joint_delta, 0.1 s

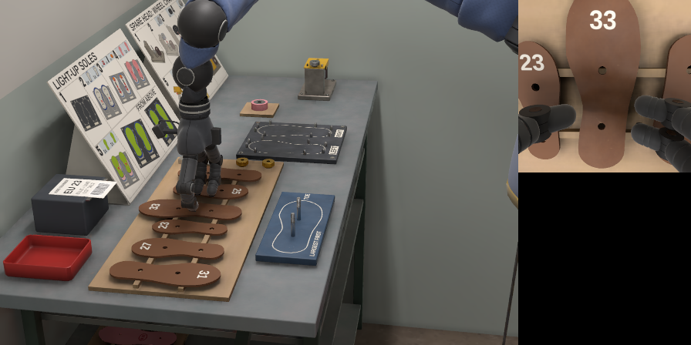R joints 116 40 -123 105 -69 15 -94, 766 -260 43, 1 2 -100, -40 -92 -2, 56, tips 0 -40 164, 15 38 165, -15 38 165. Torso joints 598. Camera 870 1295 789, -13 -90 -41, -99 16 -3

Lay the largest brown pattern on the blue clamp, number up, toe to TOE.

R491500501498503493518499t500500500i500500500m500500500
